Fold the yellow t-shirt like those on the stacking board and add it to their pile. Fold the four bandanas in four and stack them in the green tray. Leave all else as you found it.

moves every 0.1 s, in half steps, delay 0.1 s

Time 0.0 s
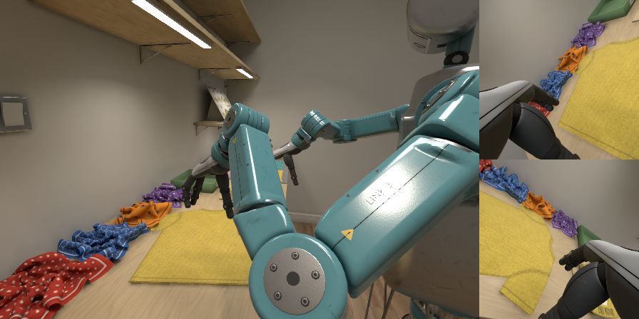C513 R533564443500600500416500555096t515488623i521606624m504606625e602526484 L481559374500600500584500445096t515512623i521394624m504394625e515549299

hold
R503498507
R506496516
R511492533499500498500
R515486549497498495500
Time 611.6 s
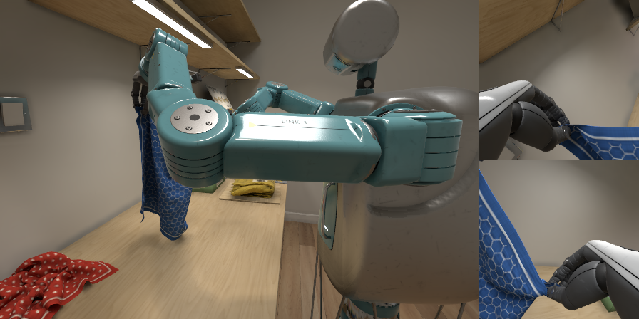C513 R465542441455587478431483571000t516542623i521555625m504554624e534490498 L432505412467588535560548436000t516458622i521444624m504445624e484514324

R487530485472486514500 L526470504505500505500
R489528485472486512500e516544528 L526474504505500505500
R489528485472486512500e517538525 L526476504505500505500
R491526487474486514500 L526478504507500506500
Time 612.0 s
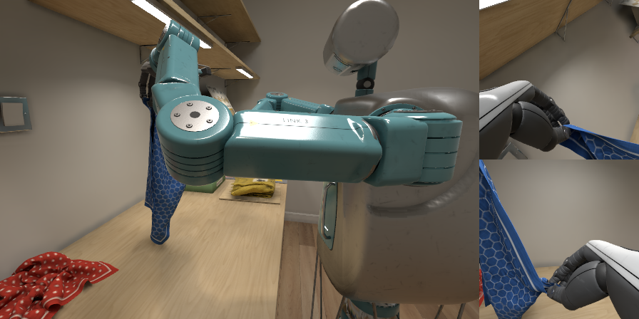C513 R463548436451576457426489566000t516542623i521555625m504554624e536500503 L437499413463585538558553438000t516458622i521444624m504445624e484513323

R492526490474486514500 L528478505507500506500
R494524492477488511500 L523486506505500503500
R493518494479490509500 L519486505503500503500
R495512495486492507500 L516490504503500503500
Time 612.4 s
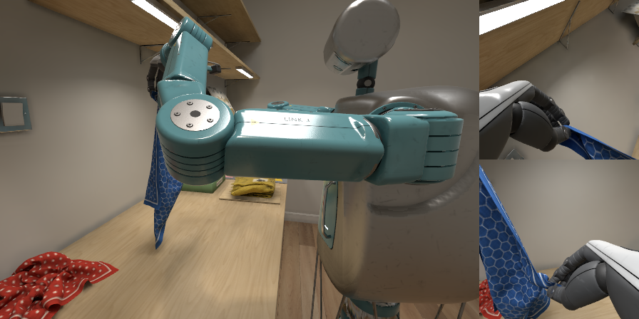C513 R461552434450562440421494561000t516542623i521555625m504554624e540509508 L442495414461582542557557441000t516458622i521444624m504445624e485513322

R497508497491494504500 L512492503i499506498
R498504500495498503500 Lt501493498
hold
Lm500501500
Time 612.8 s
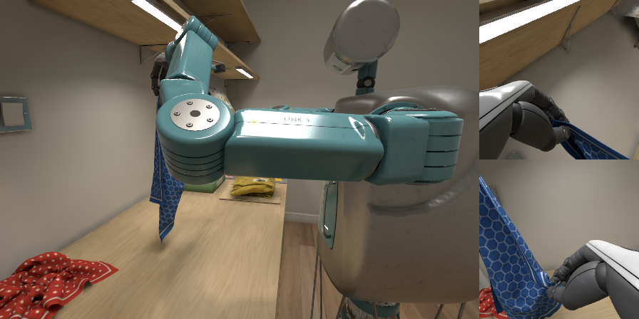C513 R460554433450557435419495558000t516542623i521555625m504554624e542513510 L444494415460581543556559441000t515458622i521445625m504446623e485513322

Li500507498
hold
Lm500502500
Rt500508497 Lt501492497
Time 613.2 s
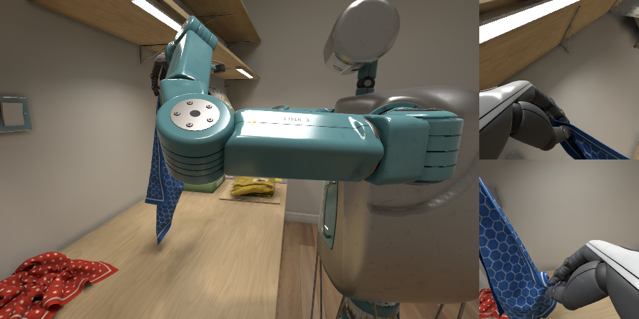C513 R460554433450557435419495558000t516542623i521555625m504554624e542513510 L444494415460581543556559441000t515458623i521445625m504447624e485513322

Rt500502499i500497499m500501500 Li499507497
Rt499495501i500502500m500504501
Rt499493501i500504500m500505501
Rt499492501i500505500m500504501
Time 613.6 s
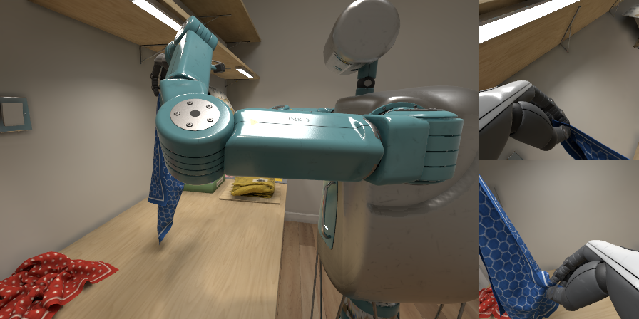C513 R460554433450557435419495558002t516539623i521556625m504556624e542513510 L444494415460581543556559441000t515458623i521445625m504448624e485513322

Rt500495501i500503501
Rt500494500i500505500m500505500
Rt500495500i500505500m500506500
hold
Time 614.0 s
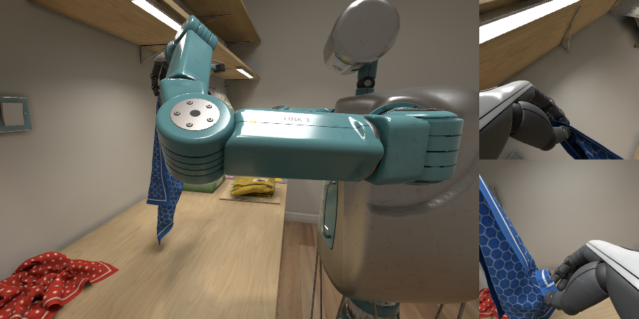C513 R460554433450557435419495558015t515532624i521561625m504561625e542513510 L444494415460581543556559441000t515458623i521445625m504448624e485513322

hold
Rt500496500i500504500m500504500
Rt500494500i500505500m500505500
hold
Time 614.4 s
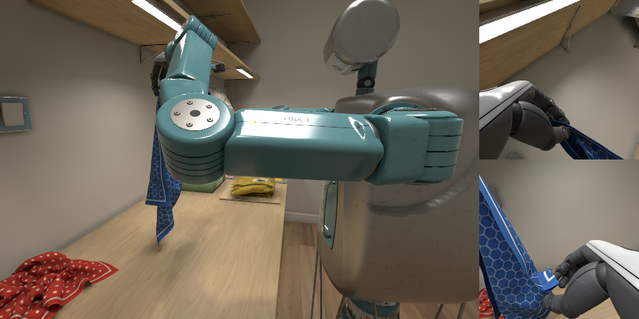C513 R460554433450557435419495558024t515528624i521566625m504566625e542513509 L444494415460581543556559441000t515458623i521445625m504448624e485513322

hold
hold
hold
Rt500497500i500504500m500503500
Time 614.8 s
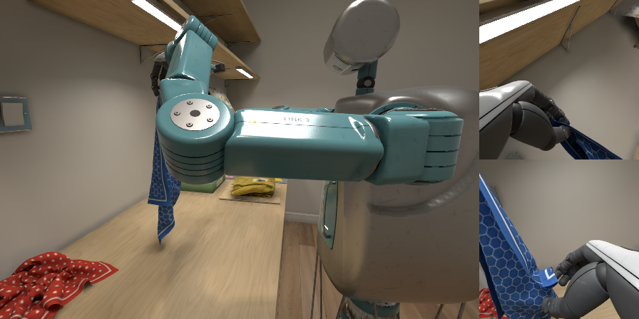C513 R460554433450557435419495558031t515524624i521569625m504570625e542513509 L444494415460581543556559441000t515458623i521445625m504448624e485513322

hold
Ri500503500
hold
hold
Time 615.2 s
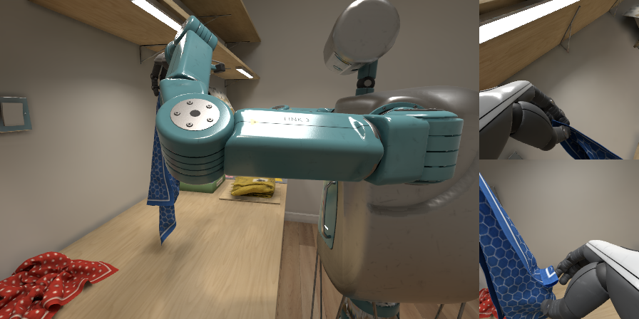C513 R460554433450557435419495558037t515521624i521573625m504572625e542513509 L444494415460581543556559441000t515458623i521445625m504448624e485513322

hold
hold
hold
R505502505498500500500
R509504513496500501500
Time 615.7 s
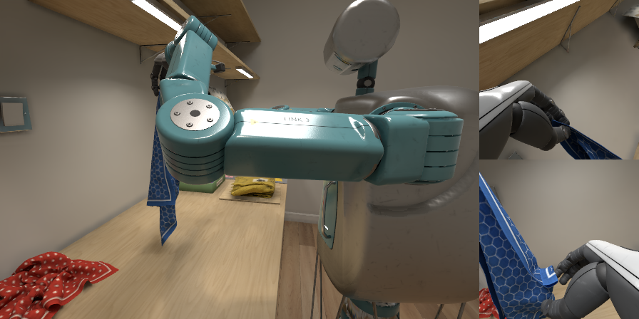C513 R460554433450557435419495558037t515521624i521573625m504573625e542513510 L444494415460581543556559441000t515458623i521445625m504448624e485513322

R517504523495500505500e532524520
R522506530493500504500e543530525
R525506533493500504500
R525506533490500506500
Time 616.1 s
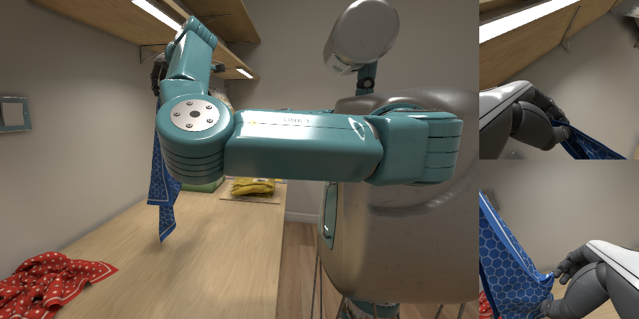C513 R463555437448553433419495559037t515521624i521573625m504573625e548517513 L444494415460581543556559441000t515458623i521445625m504448624e485513322

R525506533490500506500
R523508532491500504500
R523506532493498504500
R523506532493498504500
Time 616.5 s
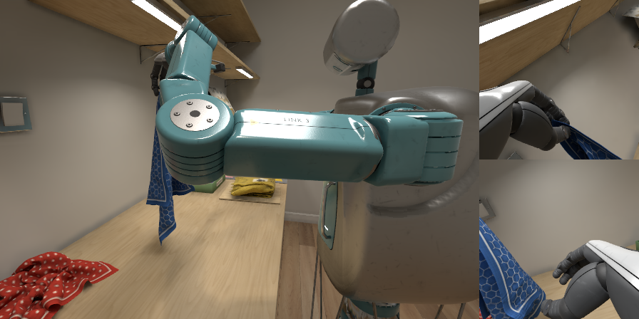C513 R468556444447547430419496559037t515521624i521573625m504573625e558520518 L444494415460581543556559441000t515458623i521445625m504448624e485513322

R520504527493500504500
R514504518
R506502508498500501500
hold
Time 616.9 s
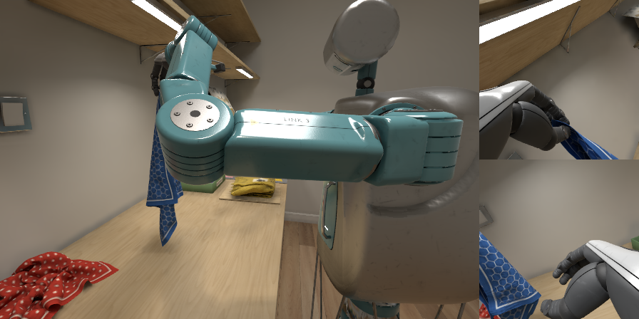C513 R473556449446543428419497559037t515521624i521573625m504573625e567522520 L444494415460581543556559441000t515458623i521445625m504448624e485513322

R500500502
hold
hold
hold
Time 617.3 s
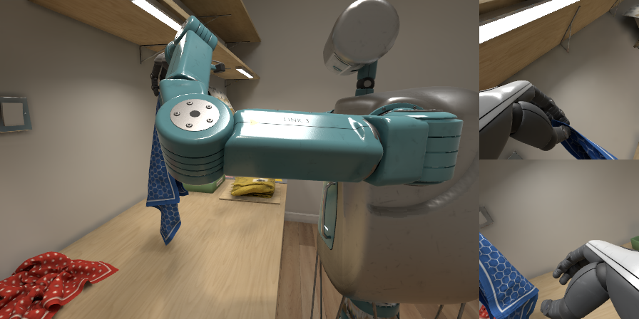C513 R473556449446542427419496558037t515521624i521573625m504573625e567522520 L444494415460581543556559441000t515458623i521445625m504448624e485513322

hold
hold
hold
hold
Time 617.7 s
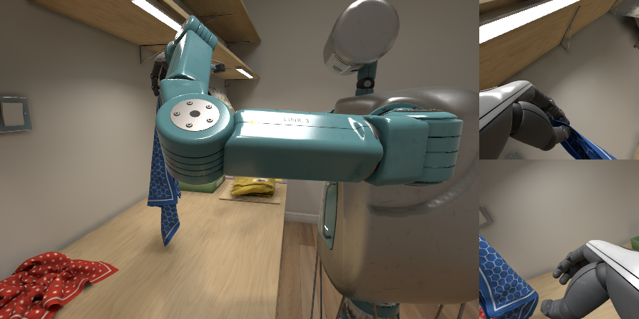C513 R473557449446542427419496558037t515521624i521573625m504573625e567522520 L444494415460581543556559441000t515458623i521445625m504448624e485513322

hold
hold
hold
hold
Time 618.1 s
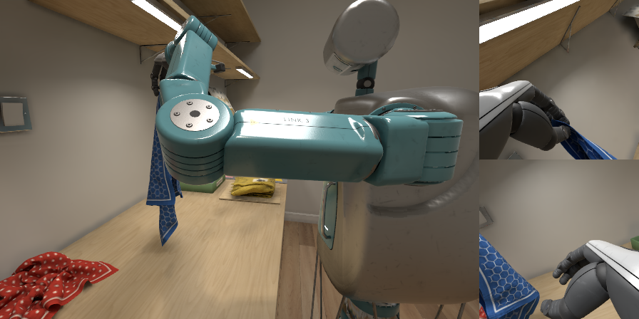C513 R473556449446542427419496558037t515521624i521573625m504573625e567522520 L444494415460581543556559441000t515458623i521445625m504448624e485513322

hold
hold
hold
hold
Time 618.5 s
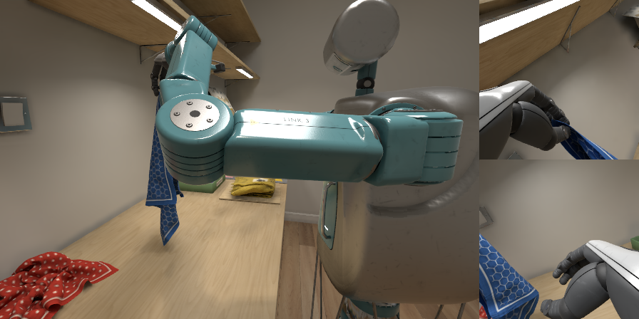C513 R473556449446542427419496558037t515521624i521573625m504573625e567522520 L444494415460581543556559441000t515458623i521445625m504448624e485513322

hold
hold
hold
hold
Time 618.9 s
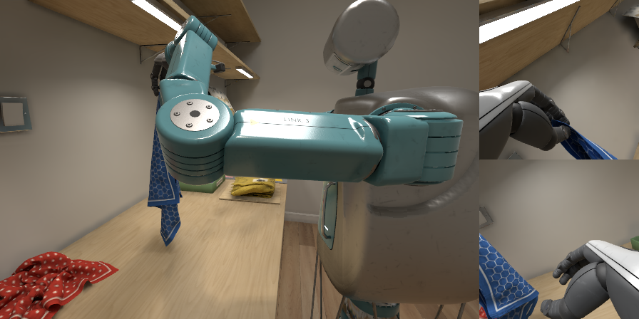C513 R473556449446542427419496558037t515521624i521573625m504573625e567522520 L444494415460581543556559441000t515458623i521445625m504448624e485513322

hold
hold
hold
hold
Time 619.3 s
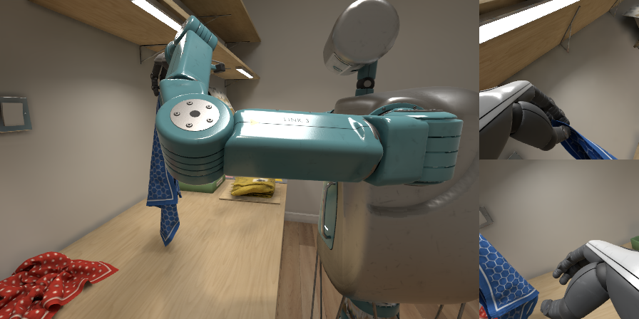C513 R473556449446542427419496558037t515521624i521573625m504573625e567522520 L444494415460581543556559441000t515458623i521445625m504448624e485513322

hold
hold
hold
hold
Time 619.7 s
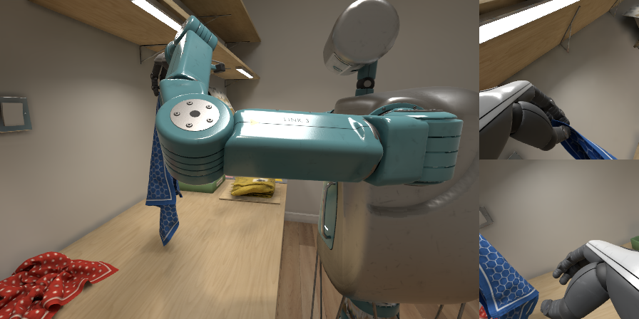C513 R473556449446542427419496558037t515521624i521573625m504573625e567522520 L444494415460581543556559441000t515458623i521445625m504448624e485513322

hold
hold
hold
hold
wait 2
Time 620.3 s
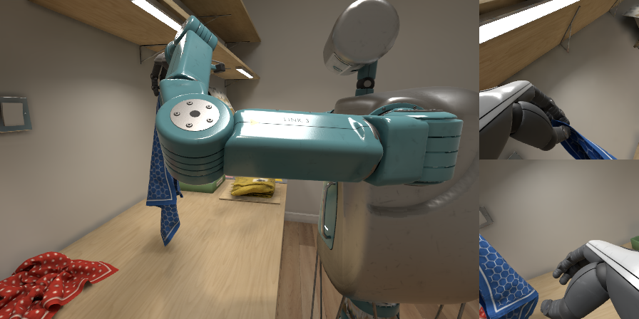C513 R473556449446542427419496558037t515521624i521573625m504573625e567522520 L444494415460581543556559441000t515458623i521445625m504448624e485513322

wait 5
R499500498t501498500i500502500m500503500 L500500498500498500500
R499500494500502500500 L501500496500494500500
R498500489500504500500m500502500 L502500492500490500500
R499500485500504500500 L502500490500486498500
R500500482500504498500 L501500488500482498500
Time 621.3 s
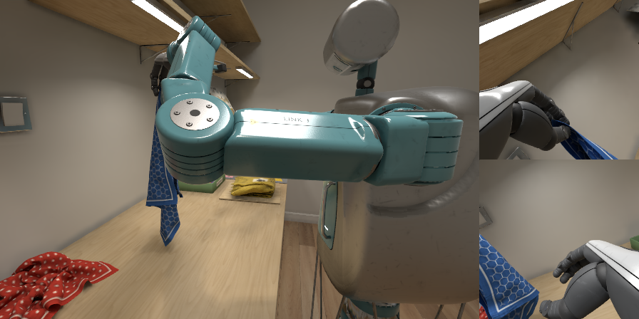C513 R473556448445542428420496560041t515519624i521575625m504575625e566522520 L444494414458581541558559444000t515458623i521445625m504448624e485513322

R500500482502506499500 L501498488500478498500
R499500479502506500500e477514493 L503498488500478498500
R499500479500506500500e480520491 L503500486499478498500
R499500479500506498500e476518488 L503500486499478498500
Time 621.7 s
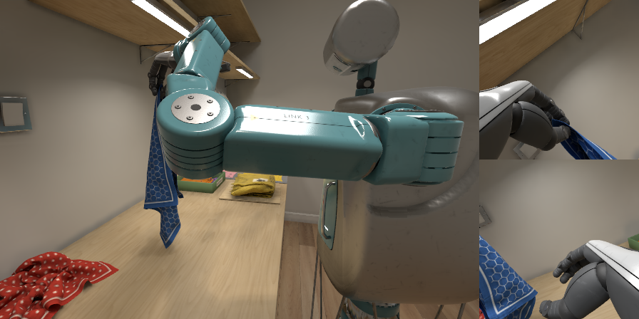C513 R472557444442543431422496563041t515519624i521575625m504575625e562524519 L444494411454582534568558454000t515458623i521445625m504448624e485511323

R499500479500508498500e474516488 L503498486499476498500
R499500479502506499500 L501500486500476498500
R499500479502506500500 L501500486500478498500
R499500479500506500500 L501500486499478498500
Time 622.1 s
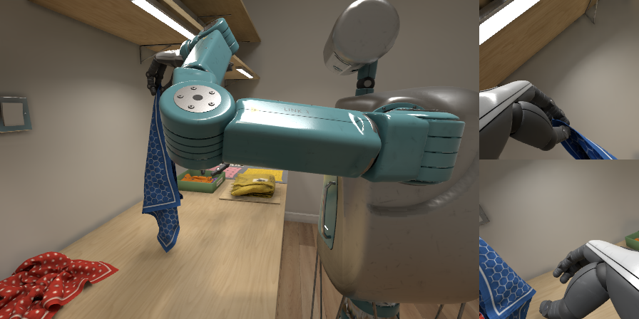C513 R472556440439544434425496566041t515519624i521575625m504575625e557527516 L444494408450582526575556466000t515458623i521445625m504448624e485508325

R499500477500506500500 L501500488499476498500
R499500479500506498500e474522481 L501500488499476498500
R499500479502506499500e476526482 L501500486500478498500
R499500479502506499500e476524482 L501500486500478498500
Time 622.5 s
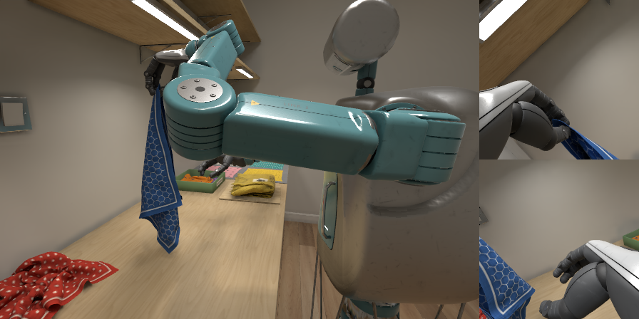C513 R472557436437545437428497570041t515519624i521575625m504575625e551530513 L445494404448584517581555479000t515458623i521445625m504448624e485506328

R497500479500506500500e474522479 L501500486499478498500
R497500479500508500500e475524477 L501498488499476498500e503480515
R499500479500508500500e475524477 L501498488500476498500e505480515
R499498479500506500500e475518477 L501500486500478498500e503484515
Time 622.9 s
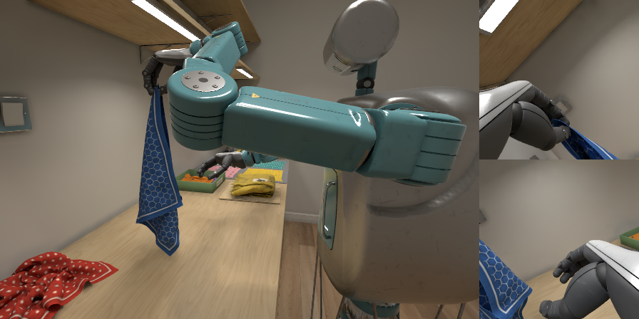C513 R471556431434546441432497573041t515519624i521575625m504575625e546535509 L445494401447584508584554493000t515458623i521445625m504448624e485503331

R499500479502506499500e475514477 L501502486499478498500e505480512
R497500479502506499500e475516476 L499500487499478498500e508468508
R499500479500506500500e477522474 L501498488500476498500e509462506
R499500479500506500500e478526472 L501500486500476498500e509466506
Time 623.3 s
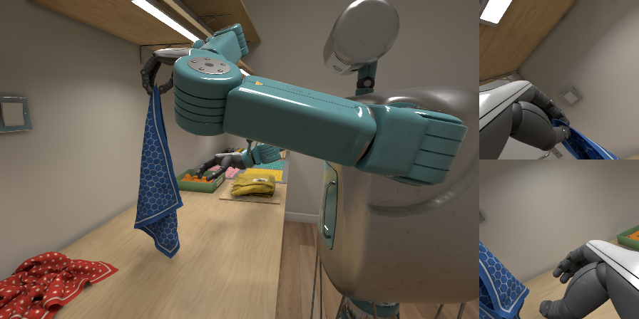C513 R471556427431547444435496576041t515519624i521575625m504575625e541539504 L445494398448585499585552506000t515458623i521445625m504448624e486498334

R499500479500506498500e478524470 L499500485499478498500e510466509
R499500479502506499500 L499498487499478498500e515456506
R499500479502506499500 L501500488500478498500e520446503
R499500479500508500500 L501500486500478498500e522446503
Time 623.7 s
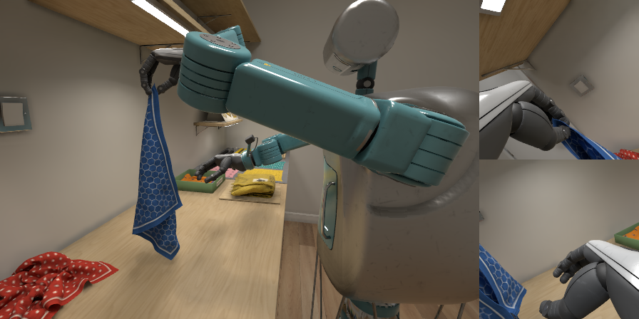C513 R470556423429548447439496579041t515519624i521575625m504575625e536544498 L445494395450586490583551520000t515458623i521445625m504448624e489490335

R499500479500508500500e481524467 L499500485500478498500e523450507
R497500479500506500500e486528466 L499498485500478498500e524452512
R499500479500506498500e487526466 L501498488500478498500e525456514
R499500479502506499500 L501500486499478496500e524462518
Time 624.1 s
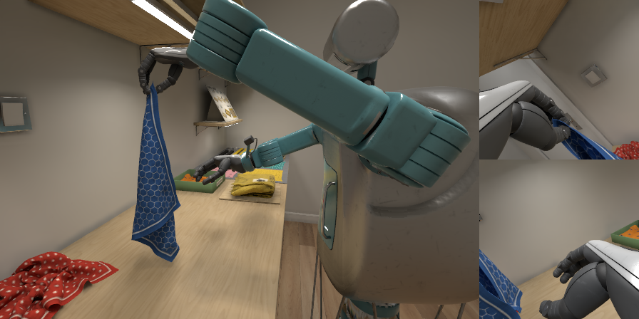C513 R470557419427548451443496582041t515519624i521575625m504575625e532548492 L445494392453586483580550534000t515458623i521445625m504448624e494480336

R499498479502506500500 L499500485499478496500e524466520
R497500479502506500500 L499500485500476498500e524470520
R499500479500506500500e488518464 L501498488500476498500e524474522
R499500479500506498500e493524461 L499498485500478498500e521478524
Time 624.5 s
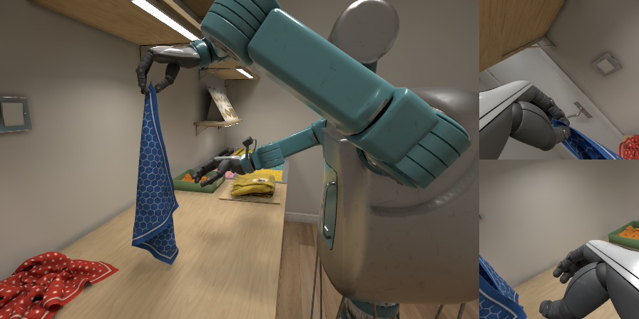C513 R469556414425549455446495584041t515519624i521575625m504575625e528550485 L445494388458587475574549547000t515458623i521445625m504448624e499472340

R499500479500506498500e495524462 L499498487500478498500e521480524
R498500481500506500500e494518466 L499500487500480498500e519484523
R499500485500506500500e497518470 L500500490499484498500e516488520
R498500489e501516478 L499500494498488500500e511492515
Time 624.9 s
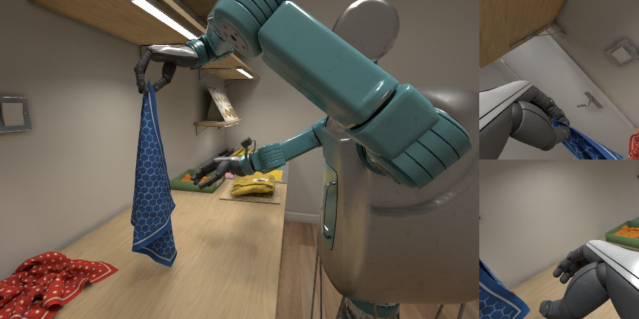C513 R469556411424549458450496587041t515519624i521575625m504575625e527555477 L445494385464588469567547557000t515458623i521445625m504448624e503468345

R498500491e504514482 L499500496500492500500
L500500498
hold
hold
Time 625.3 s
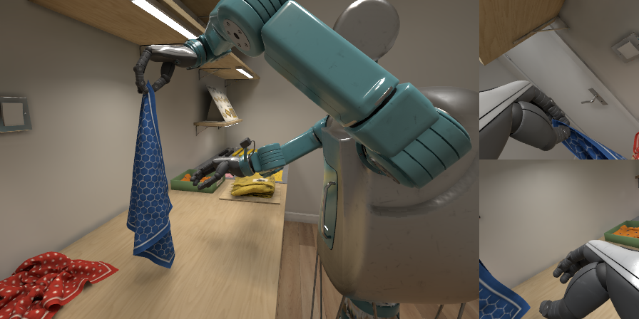C513 R469556409423550459451496587041t515519624i521575625m504575625e527558474 L445494385465588468564547561000t515458623i521445625m504448624e504467347

hold
hold
hold
hold
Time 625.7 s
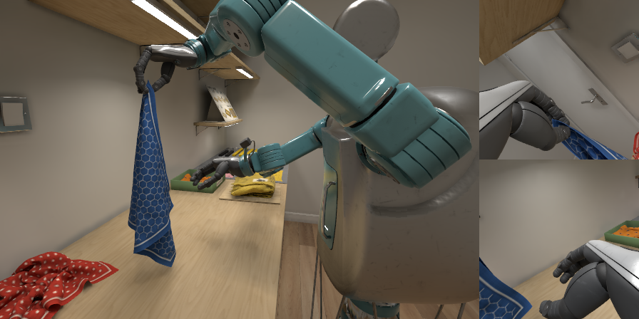C513 R469556409423550459451496587041t515519624i521575625m504575625e527558474 L445494384465588468564547560000t515458623i521445625m504448624e504467347

hold
hold
hold
hold
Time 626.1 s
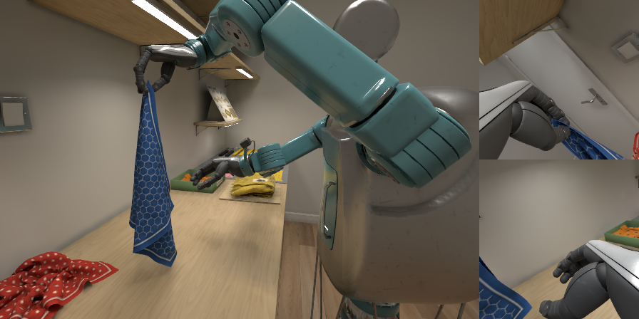C513 R469556409423549459451496587041t515519624i521575625m504575625e527558474 L445494384465588468564547560000t515458623i521445625m504448624e504467347

hold
hold
hold
hold
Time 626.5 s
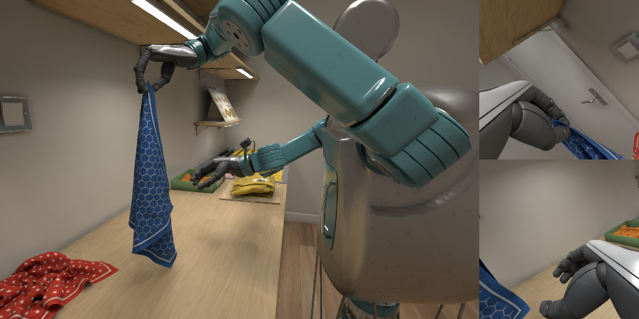C513 R469556409423549459451496587041t515519624i521575625m504575625e527558474 L445494384465588468564547560000t515458623i521445625m504448624e504467347

hold
hold
hold
hold
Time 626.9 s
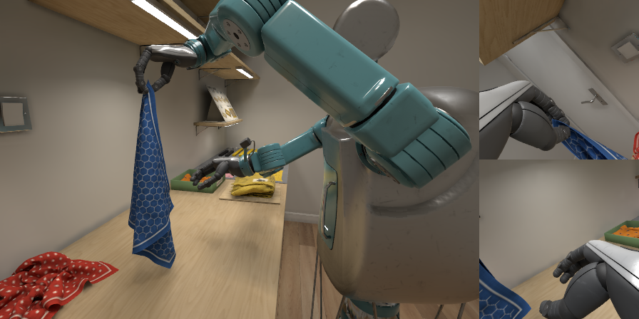C513 R469556409423550459451496587041t515519624i521575625m504575625e527558474 L445494384465588468564547560000t515458623i521445625m504448624e504467347

hold
hold
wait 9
R500500502500498500500t500503500i500497500m500496500
R497502503500494500500i500498500m500499500
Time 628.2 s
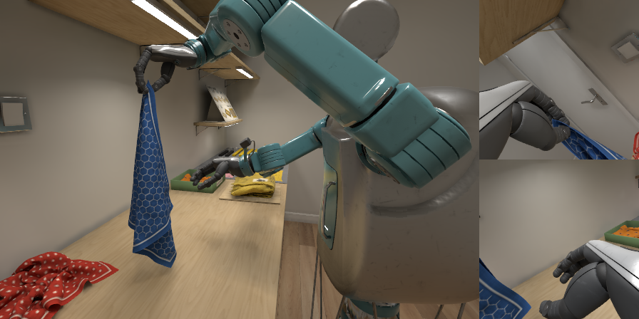C513 R469556409423550459451496587041t515519624i521575625m504575625e527558474 L445494384465588468564547560000t515458623i521445625m504448624e504467347

R492502506500488500500t500507499i500496499m500498499
R490502508500482500500t500499500i500501500m500501500
R487502509500476500500t500503500i500498500m500498500
R485504511500472500500t500499501i500500501m500499501
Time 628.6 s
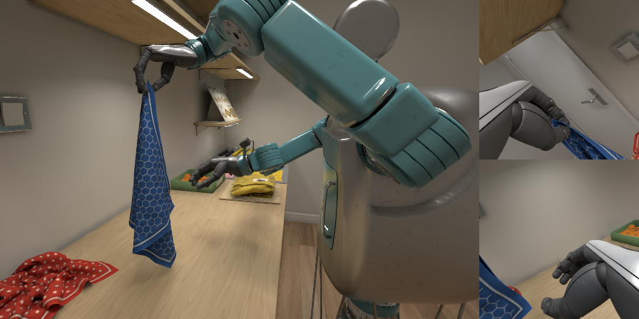C513 R468557410427550453444496583034t516524624i521572625m504573625e529557479 L445494384465588468564547560000t515458623i521445625m504448624e504467347

R483504510500472502500t500502500i500499500m500500501
R483504510500472502500t500507499i500495500m500498500e524476553
R485504511500472500500t500499500i500499500m500499500e523472551
R485504511500472500500e524474547
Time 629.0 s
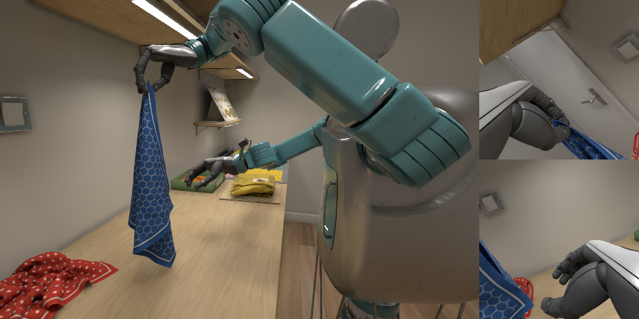C513 R465558411437549440429495570032t516525624i521571625m504572626e534553489 L445494385465588468564547560000t515458623i521445625m504448624e504467347

R483504510498472500500e523476540
R484504508498470500500e520474538
R484504508500470502500e517472533
R484504508500472502500
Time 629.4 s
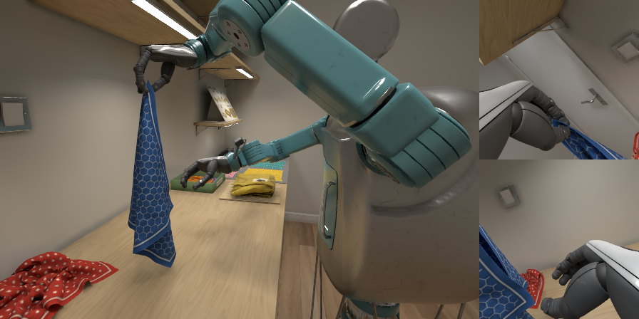C513 R462559413451549428416496554033t515523624i521571625m504571625e539548498 L445494384465588468564547560000t515458623i521445625m504448624e504467347

R484504506498472500500
R483504504498472500500
R481504502500472500500
R482504500500470500500
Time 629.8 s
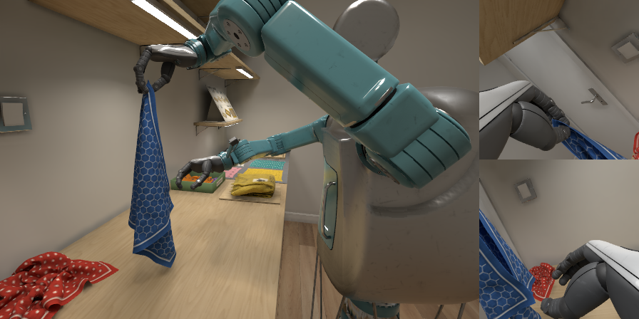C513 R459560414467548419407496536033t515523624i521571625m504571625e541542503 L445494384465588468564547560000t515458623i521445625m504448624e504467347

R480502497498470500500
R479504495498472500500
R479504493498472500500
R478504491500472500500
